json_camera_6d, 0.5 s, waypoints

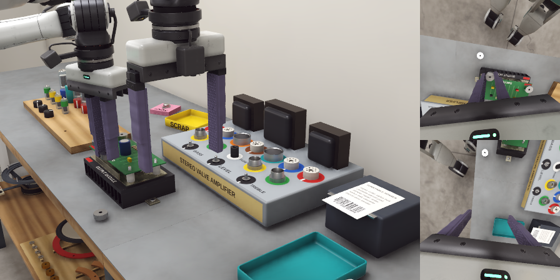R -41 18 703, 3 93 36, 83 -22 52, 108. L -199 21 937, 4 93 36, -78 -20 59, 23. Camera 1288, -3 -93 -36
{"right": {"position": [-0.041, 0.018, 0.703], "rotation": [-0.562, -0.286, 0.777, 0.827, -0.223, 0.516], "gripper": 0.108}, "left": {"position": [-0.199, 0.021, 0.937], "rotation": [-0.620, 0.307, -0.722, -0.784, -0.196, 0.589], "gripper": 0.023}}

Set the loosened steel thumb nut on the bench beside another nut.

{"right": {"position": [-0.041, 0.018, 0.703], "rotation": [-0.562, -0.285, 0.776, 0.827, -0.223, 0.517], "gripper": 0.108}, "left": {"position": [-0.239, 0.073, 0.938], "rotation": [-0.992, -0.013, 0.128, 0.124, -0.364, 0.923], "gripper": 0.000}}
